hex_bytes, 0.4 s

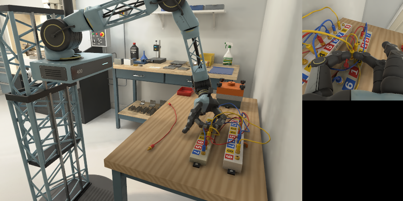R 255 412 783, -5 45 -89, -100 -1 5, 4, tips 0 -16 159, 30 93 176, 0 11 162, -30 106 172. Base. Camera 1350, 0 35 94, 100 0 0

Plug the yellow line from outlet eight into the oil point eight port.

7BD7FD821800800800FFF8008008008008008008007F4800800800800800800800
